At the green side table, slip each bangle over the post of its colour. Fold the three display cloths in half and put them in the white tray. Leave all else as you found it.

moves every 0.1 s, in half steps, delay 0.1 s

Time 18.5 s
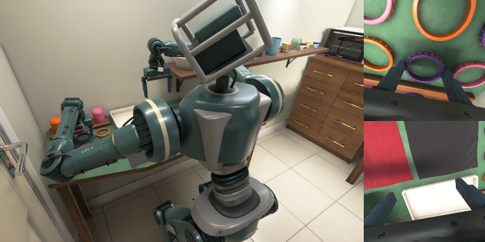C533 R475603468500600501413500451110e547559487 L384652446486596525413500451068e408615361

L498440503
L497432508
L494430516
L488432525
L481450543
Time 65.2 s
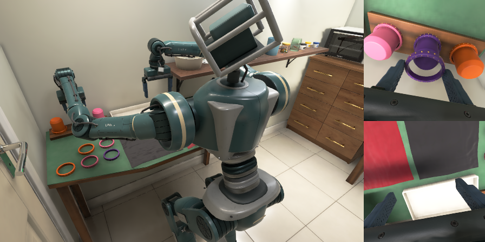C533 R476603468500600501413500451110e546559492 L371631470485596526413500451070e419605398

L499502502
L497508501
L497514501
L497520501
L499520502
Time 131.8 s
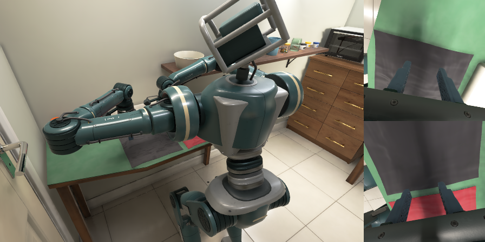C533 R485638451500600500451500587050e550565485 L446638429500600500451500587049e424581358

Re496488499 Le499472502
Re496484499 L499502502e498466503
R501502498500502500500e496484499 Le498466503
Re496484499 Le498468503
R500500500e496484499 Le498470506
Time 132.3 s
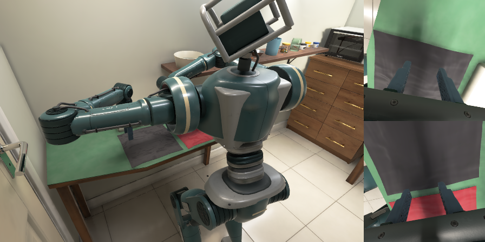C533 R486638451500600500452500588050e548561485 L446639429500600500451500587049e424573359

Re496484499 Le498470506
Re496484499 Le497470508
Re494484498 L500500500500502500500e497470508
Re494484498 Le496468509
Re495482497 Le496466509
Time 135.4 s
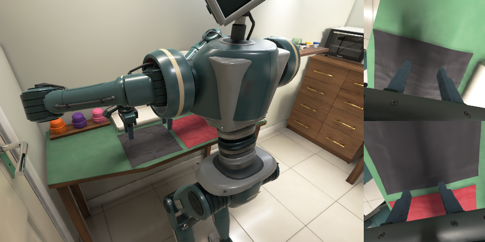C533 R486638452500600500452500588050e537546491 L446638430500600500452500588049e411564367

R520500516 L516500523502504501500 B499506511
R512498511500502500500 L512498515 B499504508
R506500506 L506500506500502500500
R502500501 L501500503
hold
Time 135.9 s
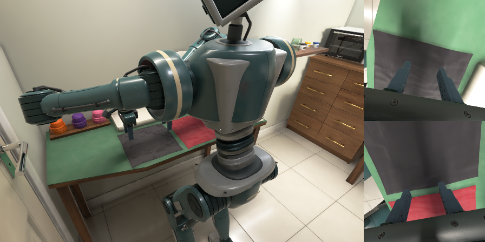C533 R486638452500600500451500587050e536545492 L446638430499600500452500588049e410565367

hold
hold
R493512503 L499514497
R488526507 L498528496
R488536507 L498538496
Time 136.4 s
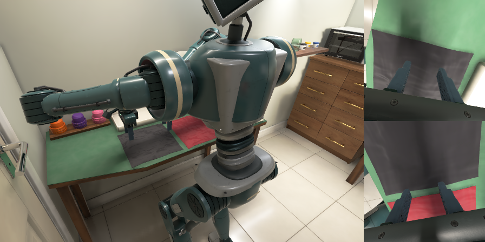C533 R485642452500600500451500587050e535547492 L446642429499600500452500588049e410566367

R491538506 L497538498
R494540506 L499538497
R496540502 L500538500
R497538501 L498538499
R498534499 L498534499
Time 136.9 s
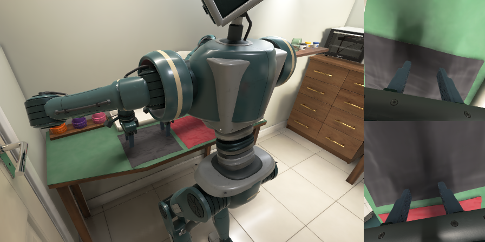C533 R483651453500600500451500587050e533554490 L446651429500600500452500588049e411570368

R500524500 L501524498
R499514502 L502512501
R499508502 L500508500
R500508500 L498508499
R501508498 L500508500
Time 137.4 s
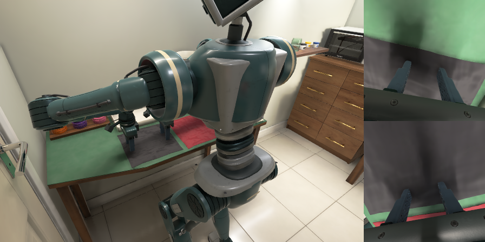C533 R483655453500600500451500587050e533557489 L446655429500600500452500588049e411572369

R501508498 L500508500
R500508500 L500508500
R500508500 L500508500
hold
hold
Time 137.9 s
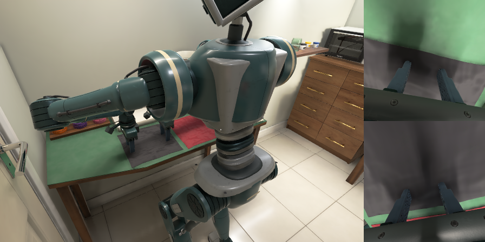C533 R483656453500600500451499587050e532558489 L446657429499600500452500588049e412573369

R500506500498500499497 L500502500500498500497
hold
R500506500498500499497 L499504502
hold
R501506498500500500497
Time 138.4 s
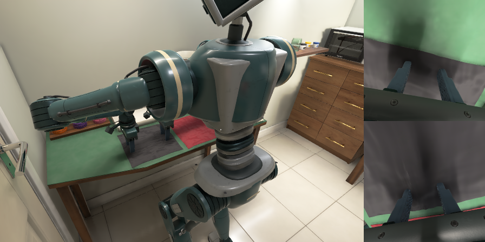C533 R483656454500600500451500587046e532558489 L446657429500600499451501587046e412573369

L499504502503500499497
R501506498498500499497
L499504502502500501497
R501506498498500499497
L498504503502500501497
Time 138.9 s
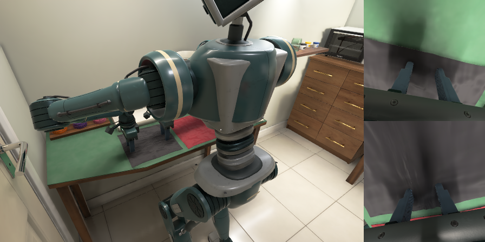C533 R483656453500600500452500587039e532558489 L446657428500600500452500588041e412573369

R501506498500500500497
L498504503502500501497
R501506498498500499497
L498504503502500501497
R500506500500500500497
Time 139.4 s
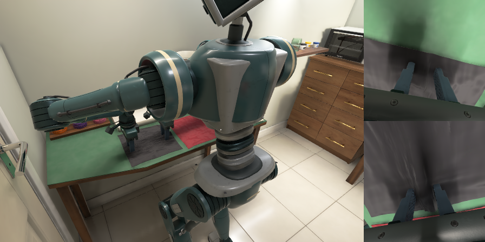C533 R483656453500600500452500587034e532558489 L446657428500600499452501588034e412573369

L497504505502500501497
R501506498498500499497
L495504504502500501497
R500506500500500500497
R500506500500500500500 L496504502502498501497
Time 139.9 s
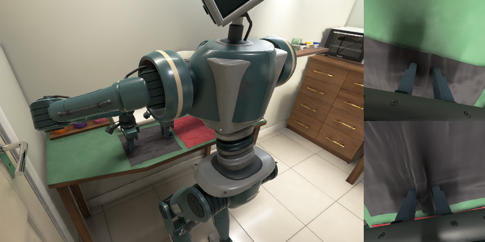C533 R483656453500600500452499587027e532558489 L446657429500600500452501588029e412573369

R501506498498500499497
L498504503502500501497
R502506501500500500497
L498504503502500501497
R503506499498500499497
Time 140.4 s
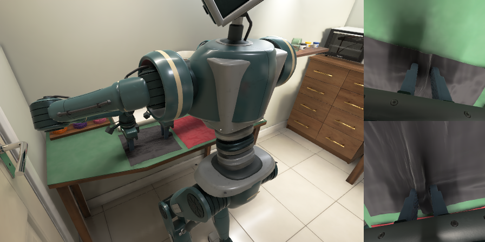C533 R483656453500600501451499587022e532558489 L446657429500600500452500588022e412573369

L496504502500500500497
R500506500500500500497
L496504502502500501497
R501506498498500499497
L498504503502500501497
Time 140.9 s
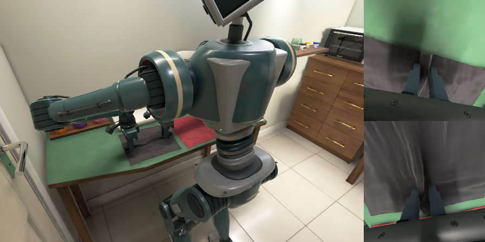C533 R483656453500600500451500587015e533558489 L446657429500600500452500588016e412573369

R502506501500500500497
L498504503502500501497
R503506499498500499497
L498504503500500500497
R500506500501500498497
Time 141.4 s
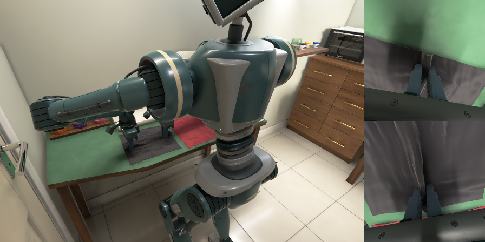C533 R483656453500600500451500587010e533558489 L446657429500600499452500587008e412573369

R500506500501500498500 L496504502502500501497
hold
R503506499
hold
hold
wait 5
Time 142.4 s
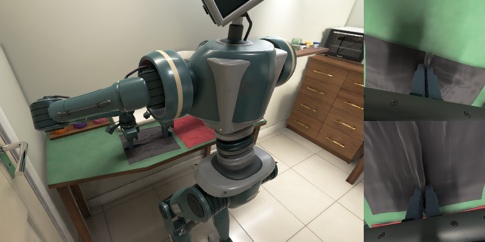C533 R483656453500600501451499587007e532558489 L446657429500600500452500588002e412573369

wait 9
R501506498498500499497 L497504501500500500497
hold
hold
R503508499 L497504501500500500504
hold
hold
hold
hold
R504502501 L497496501
R506496499 L497490501
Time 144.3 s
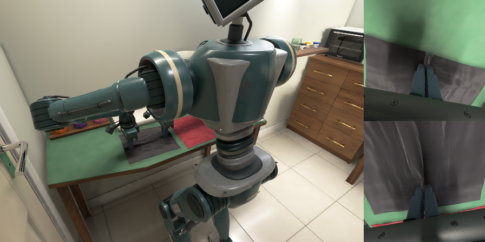C533 R483656453500600500451500587004e533558489 L446657429500600500452500588002e412573369

R504488501501502498500 L499480502
R503480499501502498497 L500474500502500501500
R503470499 L500468500
R502464501502500501500 L500464500502500501500
R501460503503500502504 L500460500503500502500
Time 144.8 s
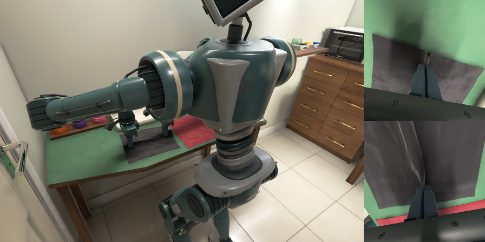C533 R484651453500600501452499588002e533553490 L446651429499600501452499588002e411570367

R499458502503500502500 L498456499503500502500
R499454502504500501500e501460498 L500454500504500501500
R501452503506500502500 L498452503503500502500e494474491
R499450504 L498450503505500503500
R498450506505500503500 L498448506505500503500
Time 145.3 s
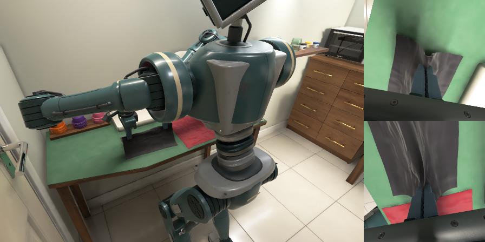C533 R483639454498600505452495588002e535543491 L446639429497600505452495587002e410565364

R499454509506500502500 L498452506505500503500
R496452509508500503500 L496452509505500503500
R496454514508500503500 L497454512508500503500
R496458517507500504500 L494458516508500503500
R495464518507500504500 L493464517508500506500
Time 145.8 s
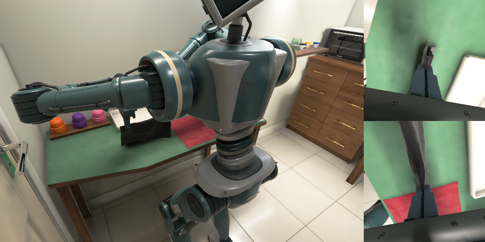C533 R482626456495599510452489587002e537535491 L445626432495599511452488587002e409561363

R494470520509500504500 L492468519508500506500
R493476522509500504500 L493474522508500506500
R491482520509500504500 L493480522508500506500
R494488520511500505500 L492488519510500507500
R494492516511500505500 L496492514511500505500
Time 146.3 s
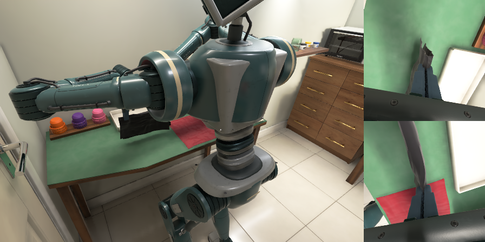C533 R480619461491598518453480586002e539530490 L443619437490598518453480586002e409559364

R497496508507500504500 L497496508
hold
hold
hold
hold
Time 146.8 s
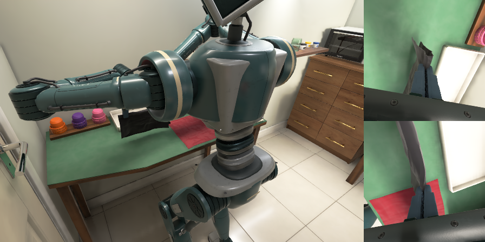C533 R480619463488597521454476585002e539529490 L443618439488597522453475585002e409559363

hold
hold
hold
hold
hold
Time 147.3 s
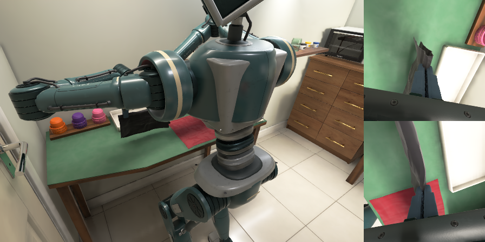C533 R480619463488597521454476585002e539529490 L443618439488597522453476585002e409559363

hold
hold
hold
hold
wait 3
R498494506502498501500 L498496503502498501500
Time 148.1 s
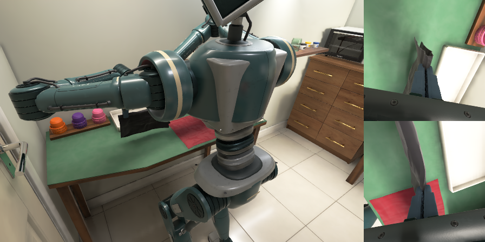C533 R480619463488597521454476585002e539529490 L443618439488597522453476585002e409559363

R494490513 L494494508502496504500
R491486518502498501500 L493490514
R490488522504498501500 L492490519503500502500
R489488527 L490488525
R487488530503500502500 L487488530503500502500
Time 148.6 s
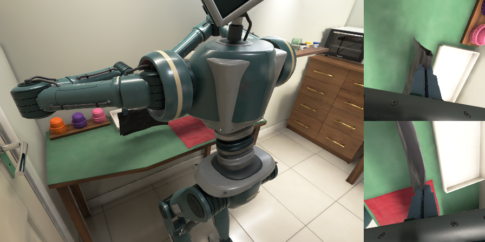C533 R478616468487596524452473584002e540528491 L441616443486596524453473584002e409559366

R485488536503500502500 L484488538503500502500
R482490541505500503500 L482488541505500503500
R482490545505500503500 L482488545505500503500
R479492549505500503500 L479490549505500503500e500494532
R478494555505500503500 L479492553505500503500e500496532
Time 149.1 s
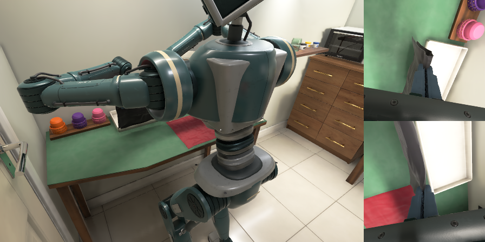C533 R473613478485595527453469583002e542528492 L436613454484595527453469583002e409559373

R476496556506500502500 L478494555506500502500e502496533
R477496559506500502500 L478496558506500502500
R476498561507500504500 L476498561507500504500
R475502563507500504500 L475500563507500504500
R475504563505500503500 L476502561505500503500
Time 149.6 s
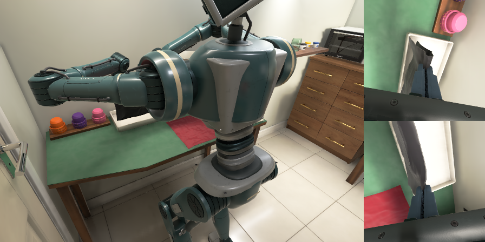C533 R467612494483593532454464581002e543531493 L430613469482593532454463581002e410559383

R476504561505500503500 L474504560505500503500
R476506561507500504500 L474506560507500504500
R475510558507500504500 L475508558507500504500
R476512556505500503500 L476510556506500502500
R479514553505500503500 L479512553506500502500
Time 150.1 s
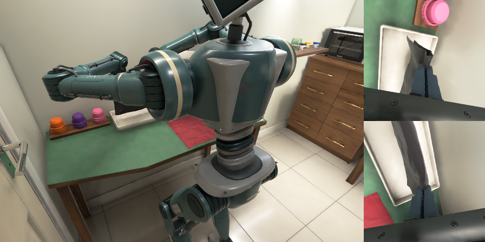C533 R461614509480591536455459579002e541537494 L423615484479591536455459579002e413561393

R478514550505500503500 L479514549505500503500
R482516545506500502500 L480514544505500503500
R482516541506500502500 L482516541505500503500
R484516538505500503500 L485516536505500503500
R486518532505500503500 L487518530e510500521
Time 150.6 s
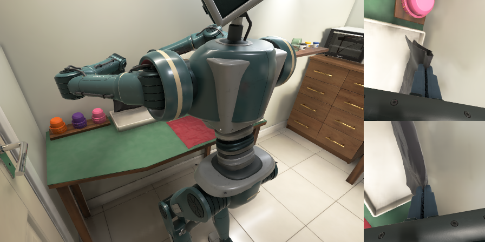C533 R456619521478589539456455578002e538543493 L419619496477589539456455578002e416564401

R488516525 L488516525503500502500e509502518
R491514518503500502500 L489514519503500502500
R493510514 L493512514503500502500
R496510509502500501500 L495508511
R498506506502500501500
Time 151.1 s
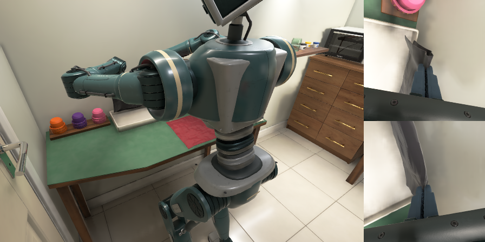C533 R454622526477588541456453577002e536548492 L416622501476588542457452576002e418565405

hold
R500500500
hold
hold
hold
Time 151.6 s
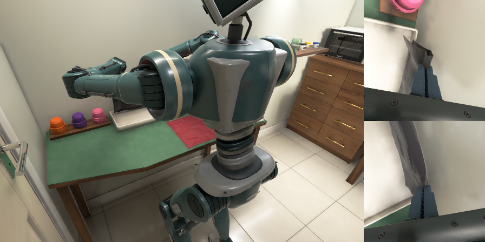C533 R454622526477588542457452576002e536548492 L416622501476588542457452576002e418565405

hold
R501502496 L502504494
R502504489 L505510489501500498500
R506508487 L507512486
R509510487 L509512487502500501500
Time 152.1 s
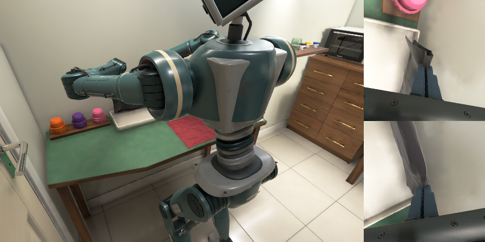C533 R454623524477588542456452576002e536547492 L417624499477588542457452576002e418566403

R510514485502500501500 L509514487
R508514484e502494501 L507516486502500501500
R508516484e503492499 L508516484
R509518482502500501500 L511518483502500501500
R509520482 L511520483502500501500
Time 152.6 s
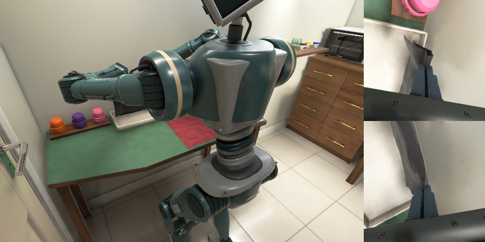C533 R457628520476587543457450575002e537546493 L420628495475587543457450575002e416568400

R511520483 L508520484
R509522482 L508522484502500501500
R511522481502500501500 L511522483
R511522481e507510504 L511524481502500501500
R511522481502500501500e507520507 L511522481
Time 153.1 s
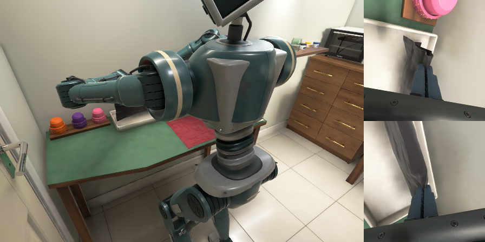C533 R459633516475586544457450575002e537547493 L422633491475586544457449575002e416571396

R512524482e507522507 L509524482502500501500
R511524483502500501500 L511524483
R511524481502500501500 L509524482502500501500
R509524482 L509524482502500501500
R509524482502500501500 L509524482
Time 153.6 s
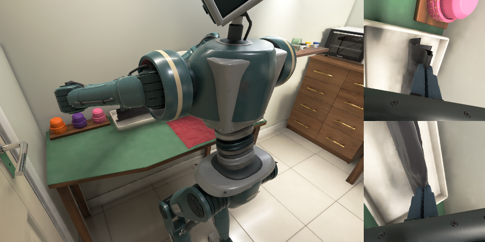C533 R462639511474586545458448575002e538551494 L425640486474585545458448574002e415573393

R511524483 L509524482502500501500
R511522483 L511524483
R509522482502500501500e503522502 L510522485502500501500
R508522484e503526502 L507522486502500501500
R508522484e508522503 L507520486
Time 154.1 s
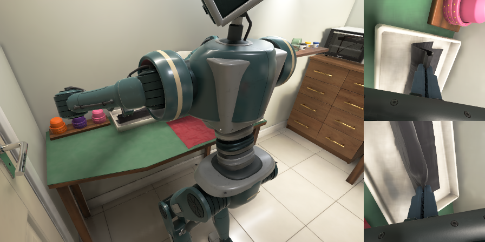C533 R464645506474585546458447574002e539556494 L428646482474585546458447574002e416577390

R509518487502500501500e500518500 L507518486502500501500
R509518487e498516499 L509520487
R508518488502500501500 L508520488502500501500
R507516490 L507516490
R507516490503500499500 L505516489502500501500
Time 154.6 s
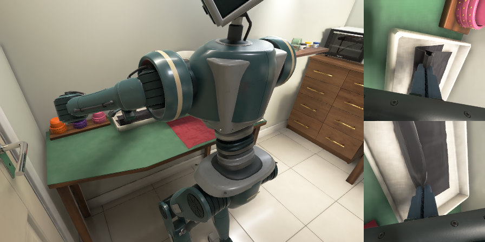C533 R466650503473584547459446573002e539559494 L430650478473584547459446573002e416579388

R506512492 L504512491
R503508495 L503508495
hold
hold
hold
R500496500 L500496500e497488501
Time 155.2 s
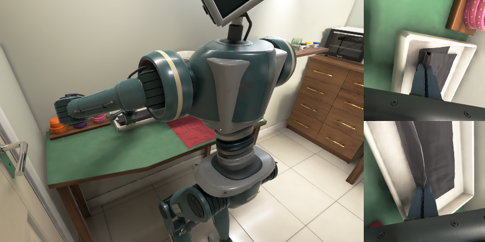C533 R467651502473584548459445573002e539560494 L430652477473584548459445573002e416580387

R500484500e500484500 L500482500e497476501
R500466500e502468501 L500464500e498464499
R500452500e502454501 L500452500e499456497
R500446500e502448501 L500446500e498450499
R500450500e502450501 L500450500e498452499
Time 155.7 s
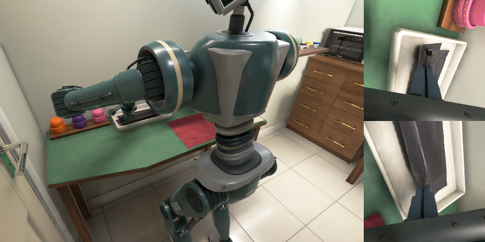C533 R467642502473584548459445573002e539551494 L431643477473584548459445573002e416571387

R500460500e500458500 L500460500e500458500
R500476500e498472496 L500476500e503468499
L500492500
hold
hold
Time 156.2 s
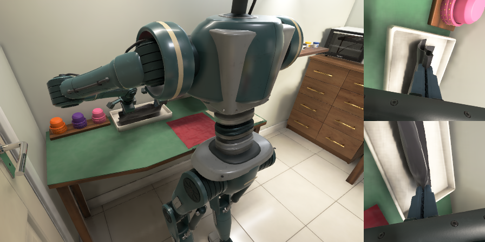C533 R467637502473584547459446573002e539546494 L430637477473584548459445573002e416564387

hold
hold
R498498503 L498496503
R496496509499500502500 L494494508
R493490514 L493488514498500499500
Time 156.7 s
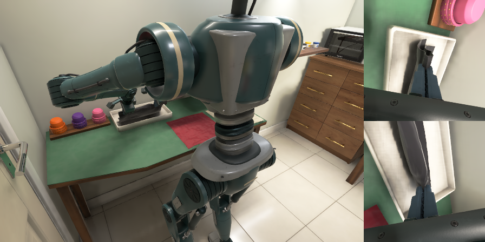C533 R467636503473584547459446573002e539545494 L430637478473584547459445573002e416564388

R491486520498500499500 L489484519
R488482525 L486480524497500498500
R485480529498500499500 L484480528
R483478532 L483478532498500499500
R481478535498500499500 L482478534498500499500
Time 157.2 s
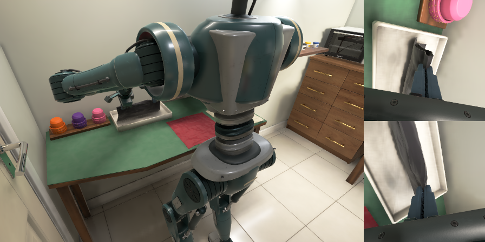C533 R464632509474585546458447574002e539543494 L426632484474585546458447574002e416562392

R479478539498500499500 L480478537498500499500
R478478540497500501500 L479478539498500499500
R479480539497500501500 L479480539498500499500
R480484537498500499500 L479480539498500499500
R479486534498500499500 L479484534
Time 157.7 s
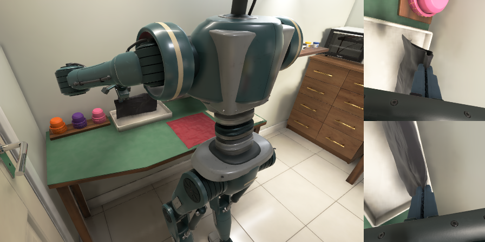C533 R458626520475586544458449575002e538543493 L420626495475586544457449575002e418559400

R480488533498500499500 L480488533498500499500
R483490529498500499500 L484490528
R485494526498500499500 L488492525498500499500
R489496519498500499500 L491496518498500499500
R494498513 L494498513498500499500
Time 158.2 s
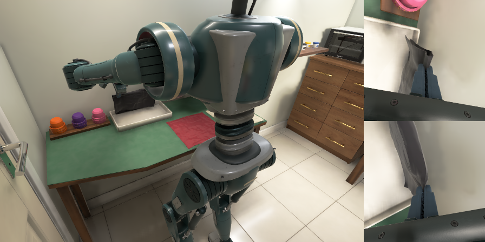C533 R454624526476587542457451576002e535546490 L417625502476587543457451576002e421558406

L497498508
R499498502500500500500
hold
hold
hold
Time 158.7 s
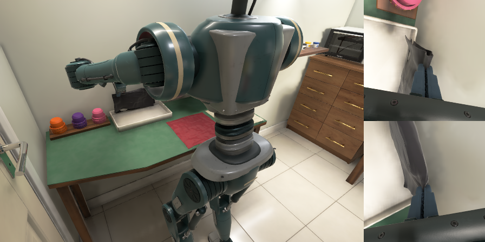C533 R454624527476587542457452576002e534546490 L417624503476587543457451576002e422558407

hold
hold
hold
hold
hold
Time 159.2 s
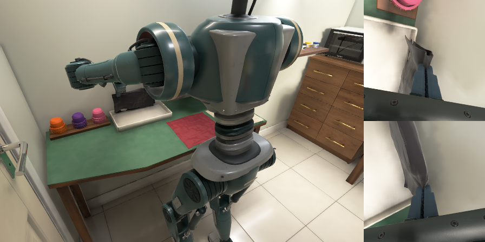C533 R454624527476587542457451576002e534546490 L417624503476587543457451576002e422558407

hold
Re494492498
Re487480494 Le498492503
Re482472491
Re482468488
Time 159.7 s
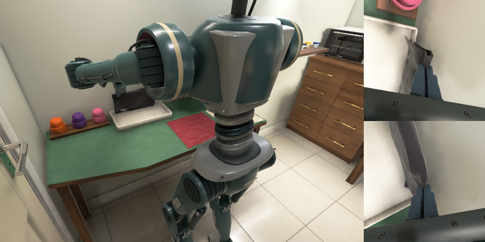C533 R454624527476587542457451576002e532543489 L416624503476587543457451576002e421557407

R500500500e477472484 L501502498498500499500
Re478474483
Re479478481 L500498500e500498500
Re482482483 Le500502500
hold
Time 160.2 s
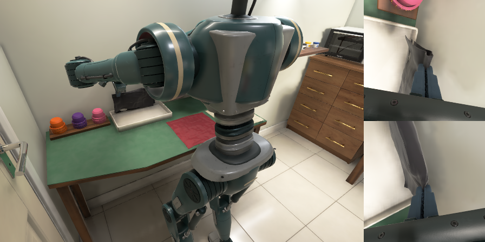C533 R454624527476587542457452576002e527536485 L417624502477588542457452576002e421557407

hold
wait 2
R500510500 L501510498
R499518497498500499500 L501520496
R503526492e502522501 L502528494499502502500
R504526491e504524505 L504526491
